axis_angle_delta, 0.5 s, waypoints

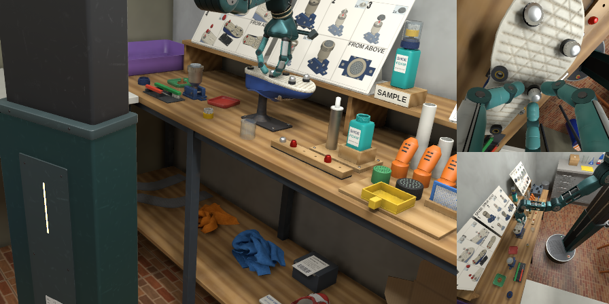R 625 -50 179, -16 4 -99, -95 25 16, 28, tips 0 -23 152, 19 11 153, -19 11 153. Base. Camera -696 -640 504, 81 44 -38, 50 -86 6

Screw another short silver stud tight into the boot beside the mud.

position: -0.4 0.0 0.2; rotation: 0.36 -0.44 -0.82 0.2; gripper: 2.7; thumb: 0.0 0.0 0.0; index: 0.0 0.0 0.0; middle: 0.0 0.0 0.0
base: 0.0 0.0 0.0
